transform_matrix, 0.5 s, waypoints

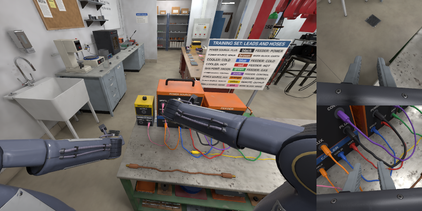R 501 -113 274, 54 -44 -71, -62 -78 1, 29. L 419 304 151, 55 44 -71, 63 -78 0, 28. Base. Camera 59 10 690, 80 8 -59, 10 -100 0
right matrix: 0.563 -0.622 0.544 0.501 -0.439 -0.783 -0.441 -0.113 0.700 0.010 -0.714 0.274; gripper: 0.029
left matrix: 0.551 0.627 0.550 0.419 0.446 -0.779 0.441 0.304 0.705 0.002 -0.709 0.151; gripper: 0.028
base: 0.000 0.000 0.000

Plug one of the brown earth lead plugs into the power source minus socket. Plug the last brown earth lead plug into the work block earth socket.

right matrix: 0.209 -0.957 0.199 0.423 -0.682 -0.288 -0.672 -0.270 0.701 0.005 -0.714 0.174
left matrix: 0.203 0.958 0.205 0.396 0.675 -0.288 0.680 0.231 0.710 0.000 -0.704 0.134
